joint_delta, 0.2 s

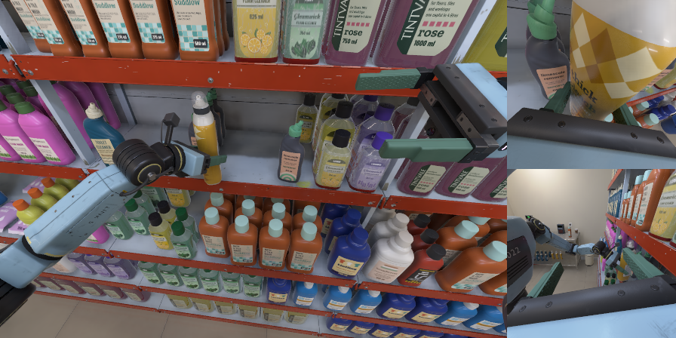R joints 38 27 -3 120 -67 79 -39, 362 -108 336, -4 100 -7, 97 6 24, 110. L joints 29 39 -30 113 -145 52 16, 561 183 98, 80 -40 -46, -45 -89 0, 68. Torso joints 501. Camera 105 11 450, 75 9 -65, 12 -99 0

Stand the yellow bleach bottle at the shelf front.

R499500501501500500500500 L463533552503475501537490
